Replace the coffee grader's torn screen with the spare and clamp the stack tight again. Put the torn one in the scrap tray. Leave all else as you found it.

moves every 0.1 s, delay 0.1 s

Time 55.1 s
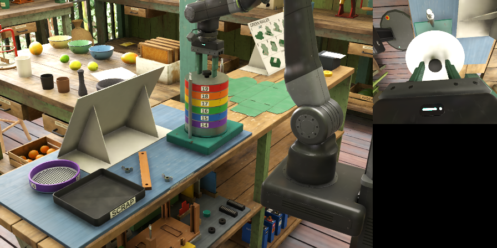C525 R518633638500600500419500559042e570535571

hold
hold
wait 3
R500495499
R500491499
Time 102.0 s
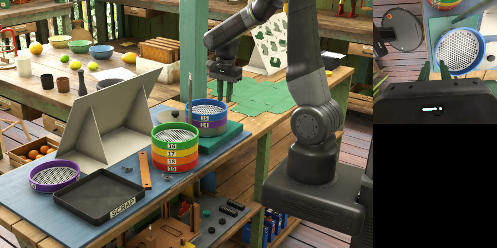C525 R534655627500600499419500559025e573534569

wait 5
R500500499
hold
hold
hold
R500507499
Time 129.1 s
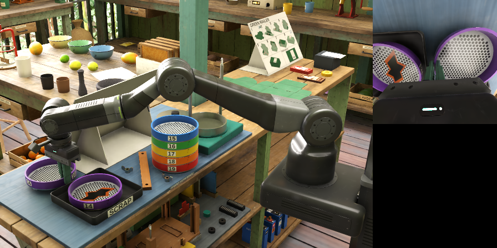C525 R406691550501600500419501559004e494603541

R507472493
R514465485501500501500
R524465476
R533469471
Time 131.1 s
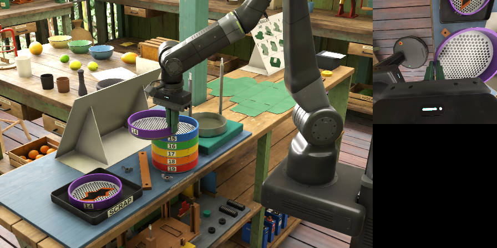C525 R492650557500600500419500559004e563535546

R548498529
R547498529
R547498529
R546499530
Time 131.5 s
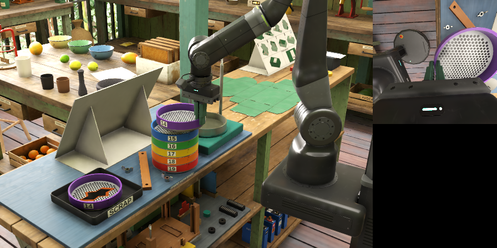C525 R513649570500600500419500559004e579531550

R545499531
R544500533
R542501536
R538503539
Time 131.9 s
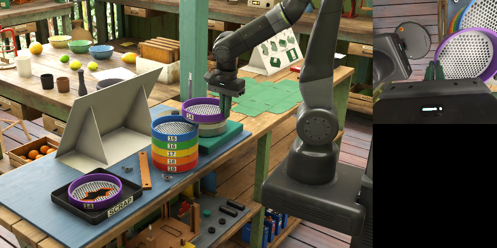C525 R533650584500600500419500559004e593530550

R529506544
R519509550
R506512553
R495514552
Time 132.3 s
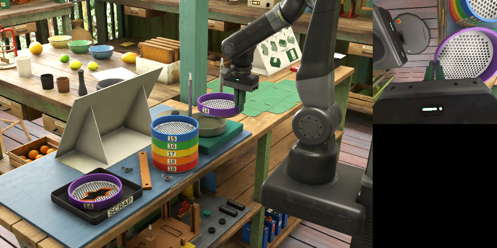C525 R545653604500600499419500559004e590530553

R485514546
R479513538
R476510529
R478508520
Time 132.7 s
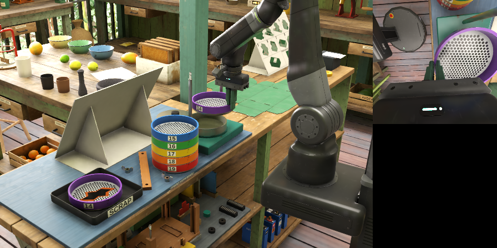C525 R538660622501600500419501559004e575533567

R487509510
R495511503
R499509500
R500506499
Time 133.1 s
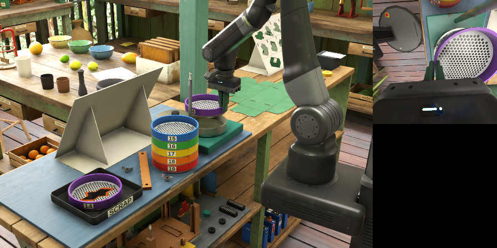C525 R533664626500600500419500559004e567537574

R501502499
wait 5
R500499499
hold
R500499499
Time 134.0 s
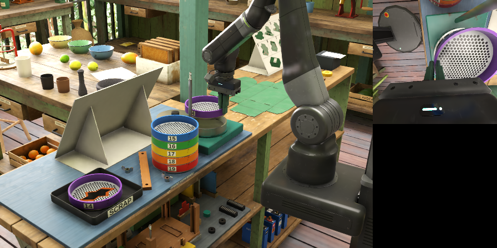C525 R533665626500600500419500559004e566537575

R500499499
hold
R500501499
R501509499
R501517499
R501519499
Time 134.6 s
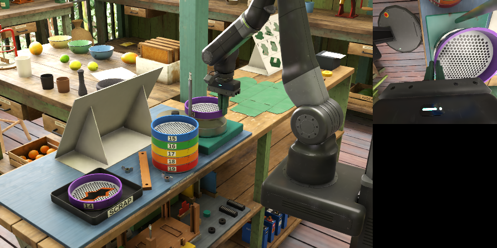C525 R533667626500600500419500559004e565538576

R500517499
R500511500
R501506500
hold
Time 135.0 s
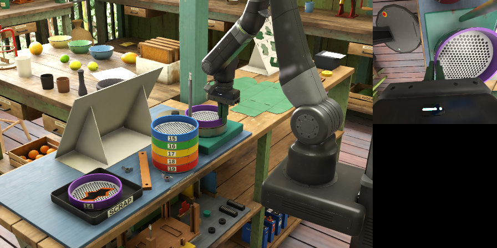C525 R533675626500600500419500559004e560541580

hold
hold
R500500499500500500521
hold
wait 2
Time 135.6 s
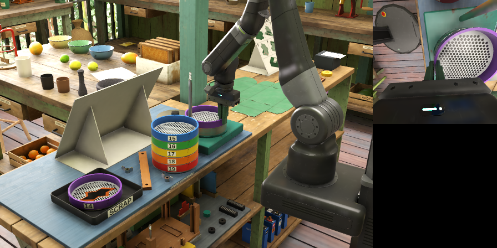C525 R533676626500600500419500559004e560541581

hold
hold
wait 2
R501494499
R501487499
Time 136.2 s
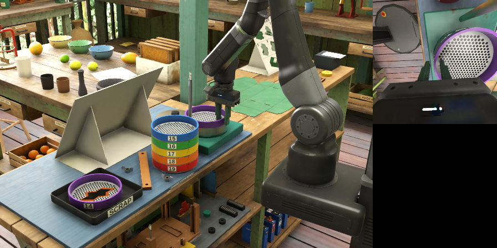C525 R533676626500600500419500559025e560541581

R501481499
R500479498
R495477488
R489476476
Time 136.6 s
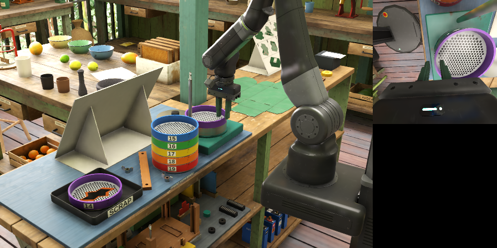C525 R533669626500600500419500559025e565538576

R485476466
R481476460
R478478457
R476480456
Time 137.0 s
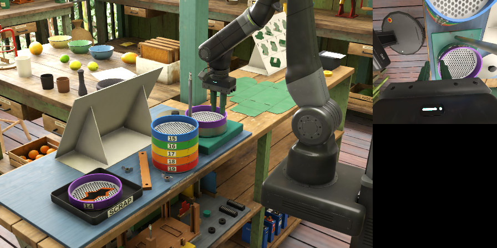C525 R526658612500600501419499559025e571534564

R475482455
R474484456
R475488459
R477491464
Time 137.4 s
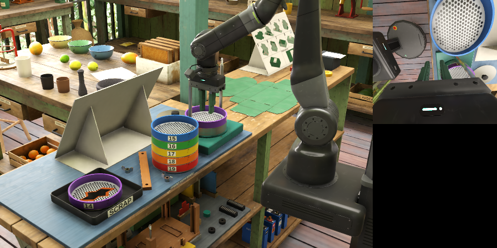C525 R515650592500600501419500559025e576532555

R481495470
R484500477
R491507487
R497511496
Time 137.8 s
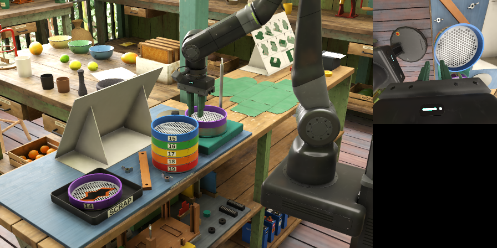C525 R507648579500600501419500559025e574532552

R500510500
R501507501
R501503500
hold
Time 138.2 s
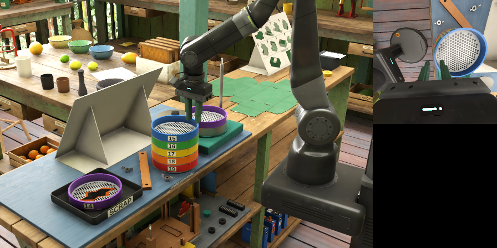C525 R506652578500600500419500559025e571533552

hold
hold
R501507500
R501515501
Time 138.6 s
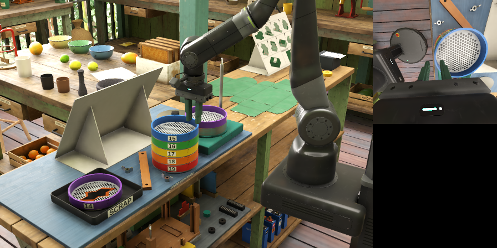C525 R506652578500600500419500559025e571533552

R501517501
R501517500
R500516500
R500515500
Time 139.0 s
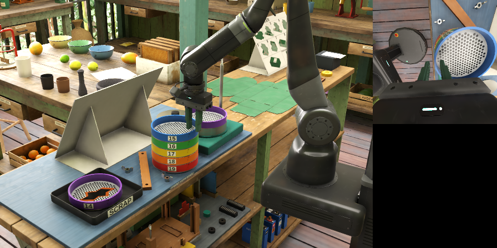C525 R506660578500600500419500559025e565534553

R501511500
R501507500
R501503500
hold
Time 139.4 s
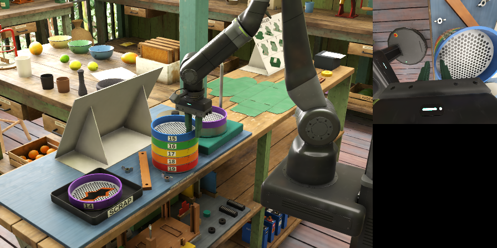C525 R506665578500600500419500559025e561536554

hold
R501499500500500500475
hold
hold
hold
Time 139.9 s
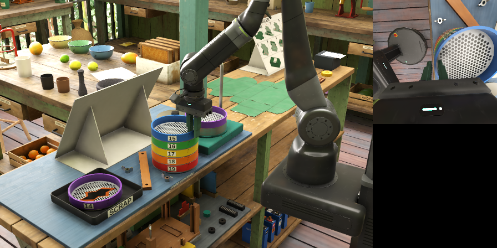C525 R506665578500600500419500559006e561536554

hold
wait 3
R500496500
R500492500
R501487500
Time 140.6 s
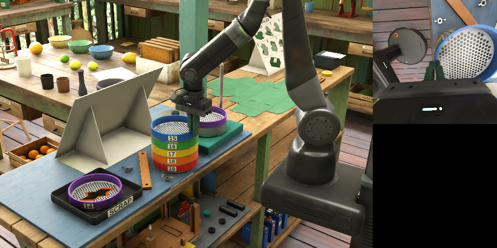C525 R506664578500600500419500559005e561536554

R504484500
R516484501
R530485502
R541486504
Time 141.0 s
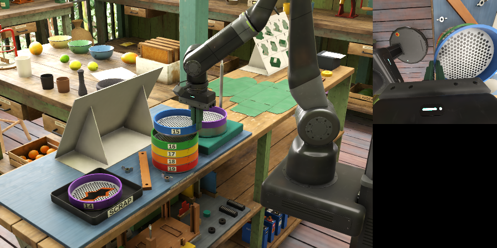C525 R510658578500600500419500559005e568533553

R548487508
R549489514
R547491520
R540492529
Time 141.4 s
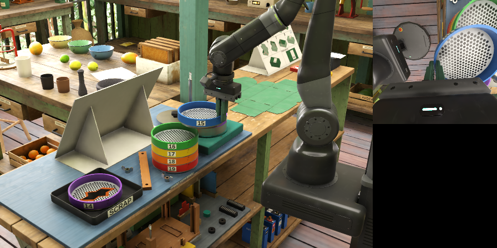C525 R531653583500600500419500559005e587530551

R533494537
R523496543
R513498547
R503500549
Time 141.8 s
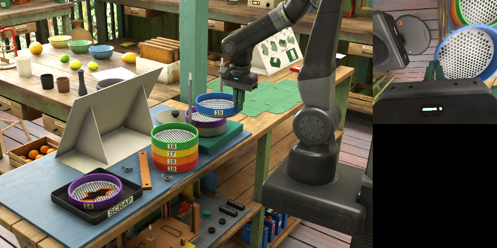C525 R544650600500600499419500559005e593530550

R494501548
R485503543
R480505537
R479507529
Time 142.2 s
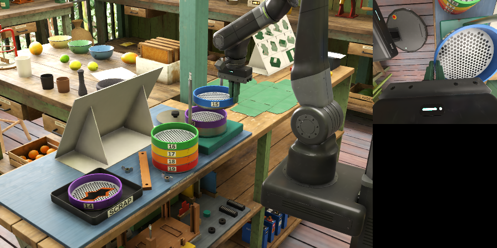C525 R540651619500600500419501559005e582531561

R481509521
R489511511
R497512503
R500509500
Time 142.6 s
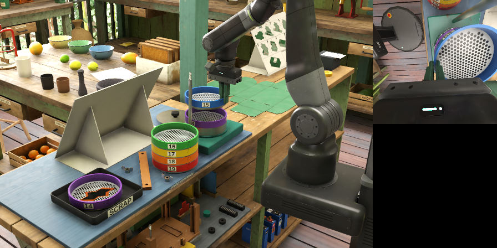C525 R534656627501600500419501559005e572534570

R500505499
R500502499
hold
hold
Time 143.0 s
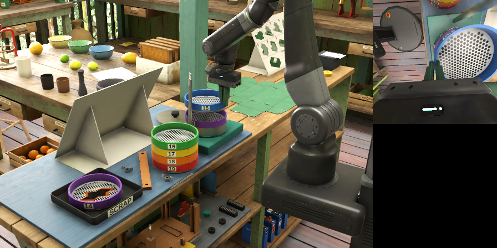C525 R534659627500600500419500559005e570535572

R501508499
R501517499
R501519499
R501517499
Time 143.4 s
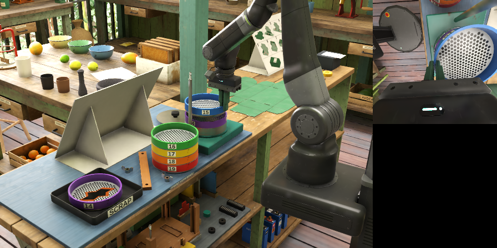C525 R534664627501600500419500559005e568536574

R501511499
R500506499
hold
R501500499
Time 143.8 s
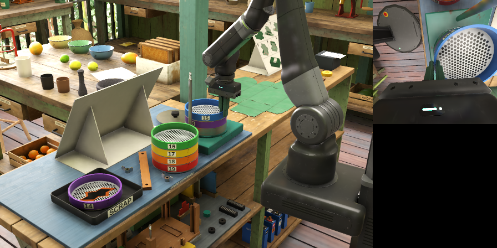C525 R534669627500600500419500559005e565538577

hold
hold
R500500499500500500521
hold
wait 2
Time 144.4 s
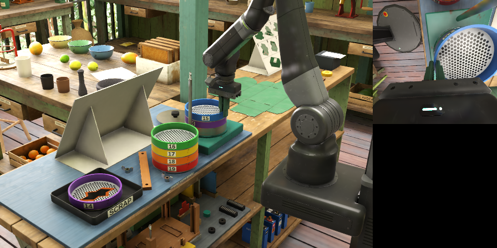C525 R534669627500600500419500559015e564538577

hold
hold
R501493500
R501487500
R501482499
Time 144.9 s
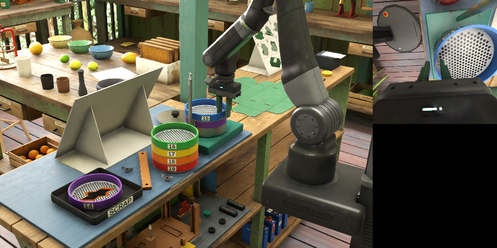C525 R534668627500600500419500559026e565538576

R500479497
R494479487
R488481474
R483484463
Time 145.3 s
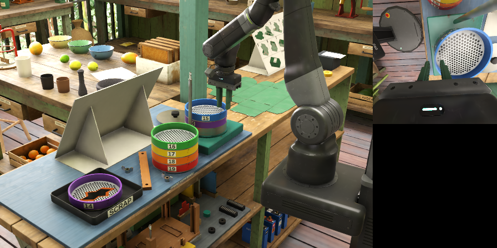C525 R533659625500600500419500559026e570535571

R479488457
R476491454
R475493453
R474495454
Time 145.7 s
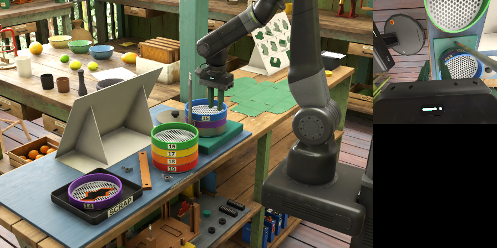C525 R524654607500600501419500559026e574533561

R474498456
R475500459
R477502464
R481505471
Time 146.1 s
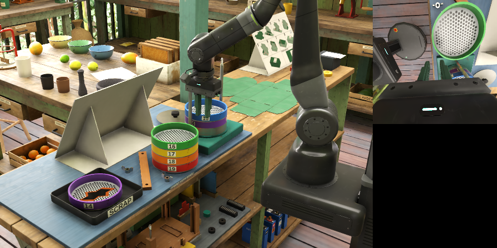C525 R512652587500600501419500559026e573532555

R486508479
R492511489
R498512496
R501510500
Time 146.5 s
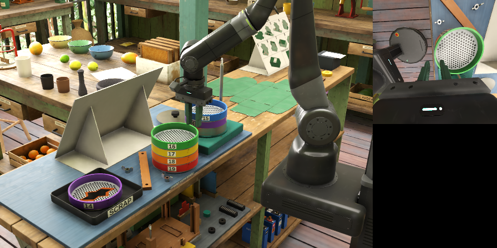C525 R506656578500600501419500559026e568533553

R501507500
hold
hold
hold
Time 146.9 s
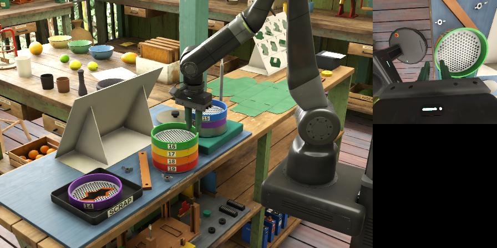C525 R506659577500600500419500559026e565534553

hold
hold
R501500501
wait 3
R501507500
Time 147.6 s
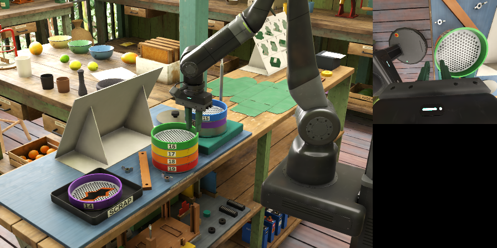C525 R506659578500600500419500559026e565534553

R500514500
R500517501
R501517501
R501516500
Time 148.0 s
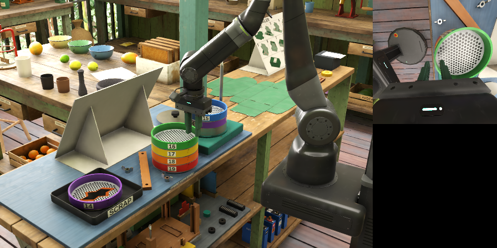C525 R506664578500600500419500559026e561536554

R501515500
R501511500
R501507500
hold
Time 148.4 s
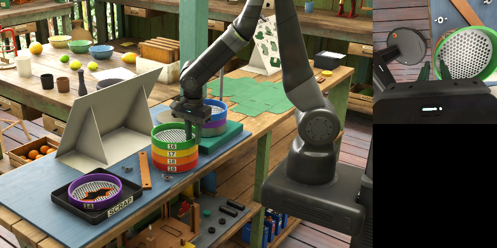C525 R506671578500600500419500559026e555538554

hold
R501499500500500500475
hold
hold
hold
